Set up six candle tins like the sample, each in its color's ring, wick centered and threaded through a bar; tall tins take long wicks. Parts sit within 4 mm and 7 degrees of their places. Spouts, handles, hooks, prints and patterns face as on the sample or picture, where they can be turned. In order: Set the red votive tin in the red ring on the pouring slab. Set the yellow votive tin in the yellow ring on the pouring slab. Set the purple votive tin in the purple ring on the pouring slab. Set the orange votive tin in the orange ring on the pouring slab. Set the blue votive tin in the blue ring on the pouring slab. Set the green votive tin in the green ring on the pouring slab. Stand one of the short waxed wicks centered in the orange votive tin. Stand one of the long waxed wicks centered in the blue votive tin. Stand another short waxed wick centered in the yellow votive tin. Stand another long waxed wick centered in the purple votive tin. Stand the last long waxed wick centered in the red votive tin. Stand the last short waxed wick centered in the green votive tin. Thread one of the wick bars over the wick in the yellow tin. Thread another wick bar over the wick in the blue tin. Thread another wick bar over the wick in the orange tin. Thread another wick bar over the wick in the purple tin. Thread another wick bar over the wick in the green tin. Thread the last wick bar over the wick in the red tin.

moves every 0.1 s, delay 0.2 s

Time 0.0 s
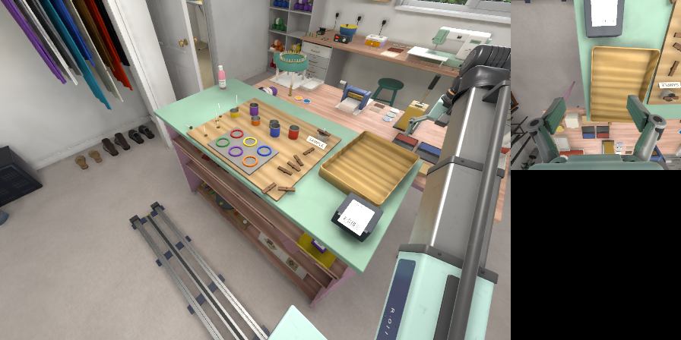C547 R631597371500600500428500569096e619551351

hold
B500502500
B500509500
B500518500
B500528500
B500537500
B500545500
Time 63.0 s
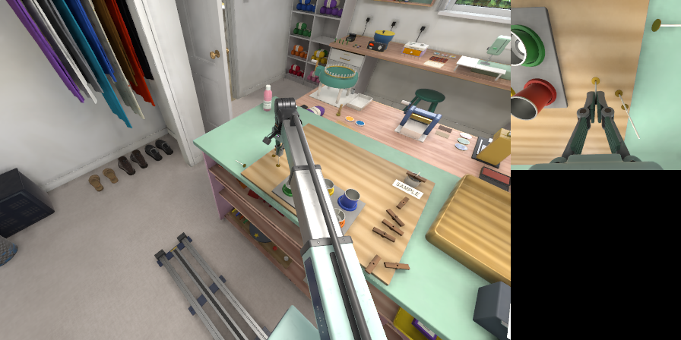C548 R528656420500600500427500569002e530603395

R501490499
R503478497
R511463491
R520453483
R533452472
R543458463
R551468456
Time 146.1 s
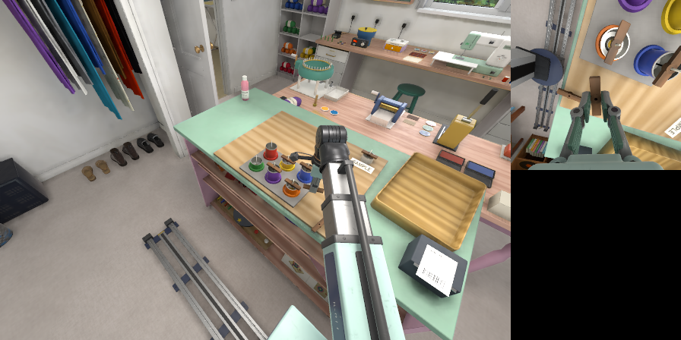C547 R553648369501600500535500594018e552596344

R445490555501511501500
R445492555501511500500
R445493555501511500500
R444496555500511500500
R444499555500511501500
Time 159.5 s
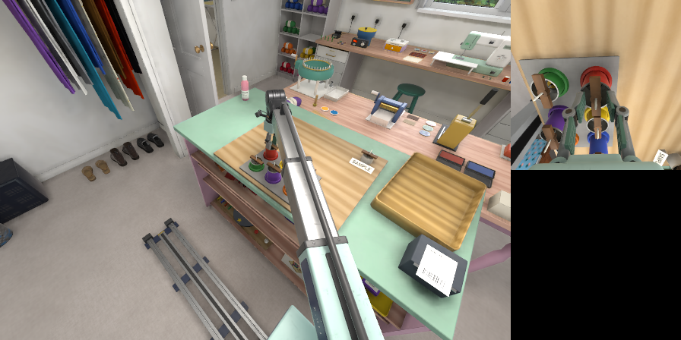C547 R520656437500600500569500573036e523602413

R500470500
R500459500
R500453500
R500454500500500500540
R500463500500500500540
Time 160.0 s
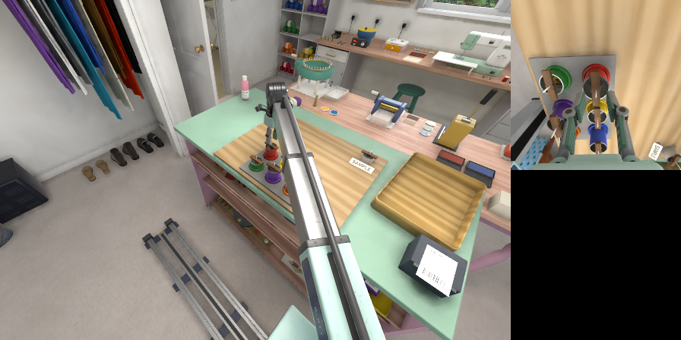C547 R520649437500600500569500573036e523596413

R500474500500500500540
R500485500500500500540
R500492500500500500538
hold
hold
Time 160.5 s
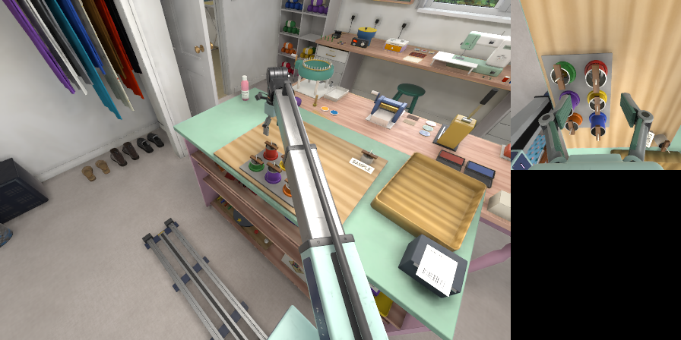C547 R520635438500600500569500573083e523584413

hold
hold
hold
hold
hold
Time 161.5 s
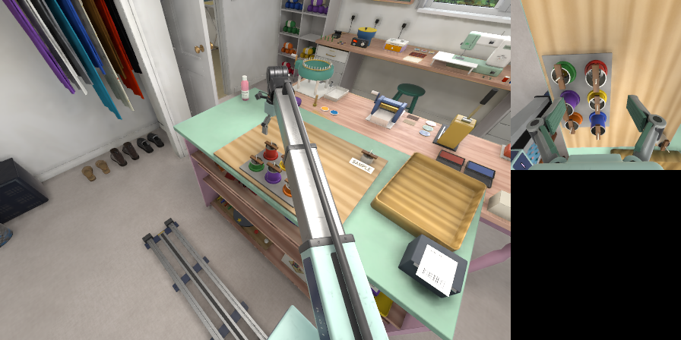C547 R520634438500600500569500573096e523583413

done
